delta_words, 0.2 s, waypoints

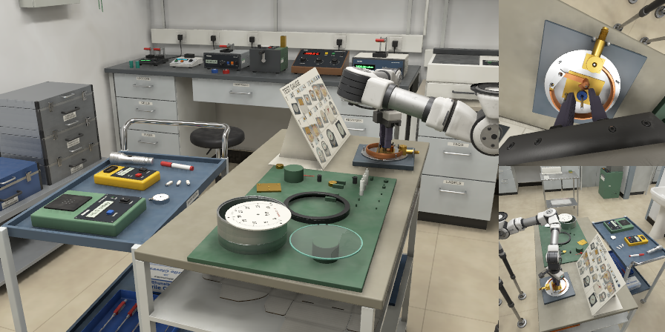R 454 572 1756, 1 100 0, 24 0 -97, 25. Base. Camera 632, -1 35 94, 100 2 0

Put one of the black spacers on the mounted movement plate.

R left 1 up 19 near 1 open 8 B500500500
